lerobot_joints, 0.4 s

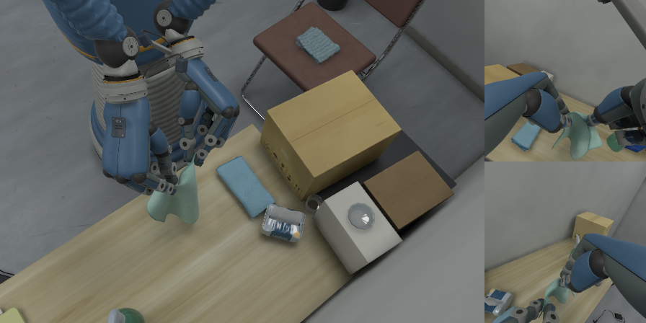R joints 150 7 13 124 -111 -34 169, 683 -272 1029, 32 24 -92, 57 -82 -2, 0, tips 25 62 199, 32 84 201, 11 72 101, -19 69 90. L joints 116 0 57 114 40 71 4, 659 -177 1018, 43 -61 -67, -84 -55 -3, 0, tips 27 -58 199, 31 -83 200, 11 -72 101, -18 -68 90. Torso joints 261. Camera 1036 -417 1915, -30 32 -90, 61 79 7
{"right_j1.pos": 149.6, "right_j2.pos": 6.9, "right_j3.pos": 12.6, "right_j4.pos": 123.6, "right_j5.pos": -110.8, "right_j6.pos": -34.3, "right_j7.pos": 169.2, "right_grip.pos": 0, "right_thumb_x.pos": 25.4, "right_thumb_y.pos": 62.0, "right_thumb_z.pos": 198.8, "right_index_x.pos": 31.7, "right_index_y.pos": 84.4, "right_index_z.pos": 200.7, "right_middle_x.pos": 10.9, "right_middle_y.pos": 72.0, "right_middle_z.pos": 100.8, "right_ring_x.pos": -18.6, "right_ring_y.pos": 68.8, "right_ring_z.pos": 89.6, "left_j1.pos": 115.9, "left_j2.pos": 0.3, "left_j3.pos": 57.0, "left_j4.pos": 113.7, "left_j5.pos": 39.6, "left_j6.pos": 71.3, "left_j7.pos": 4.4, "left_grip.pos": 0, "left_thumb_x.pos": 26.5, "left_thumb_y.pos": -58.5, "left_thumb_z.pos": 198.9, "left_index_x.pos": 30.6, "left_index_y.pos": -83.0, "left_index_z.pos": 200.2, "left_middle_x.pos": 11.1, "left_middle_y.pos": -72.2, "left_middle_z.pos": 100.9, "left_ring_x.pos": -18.5, "left_ring_y.pos": -68.5, "left_ring_z.pos": 90.0, "t1.pos": 261.2}

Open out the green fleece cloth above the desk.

{"right_j1.pos": 148.7, "right_j2.pos": 13.1, "right_j3.pos": 13.7, "right_j4.pos": 125.7, "right_j5.pos": -120.3, "right_j6.pos": -36.9, "right_j7.pos": 172.4, "right_grip.pos": 0, "right_thumb_x.pos": 28.3, "right_thumb_y.pos": 83.0, "right_thumb_z.pos": 192.0, "right_index_x.pos": 34.3, "right_index_y.pos": 63.3, "right_index_z.pos": 193.8, "right_middle_x.pos": 10.9, "right_middle_y.pos": 71.7, "right_middle_z.pos": 101.0, "right_ring_x.pos": -18.6, "right_ring_y.pos": 68.8, "right_ring_z.pos": 89.6, "left_j1.pos": 117.2, "left_j2.pos": 2.5, "left_j3.pos": 56.8, "left_j4.pos": 114.2, "left_j5.pos": 39.5, "left_j6.pos": 66.3, "left_j7.pos": 0.5, "left_grip.pos": 0, "left_thumb_x.pos": 28.0, "left_thumb_y.pos": -80.1, "left_thumb_z.pos": 191.8, "left_index_x.pos": 34.2, "left_index_y.pos": -64.8, "left_index_z.pos": 193.8, "left_middle_x.pos": 11.1, "left_middle_y.pos": -71.6, "left_middle_z.pos": 101.5, "left_ring_x.pos": -18.4, "left_ring_y.pos": -68.4, "left_ring_z.pos": 90.4, "t1.pos": 261.0}
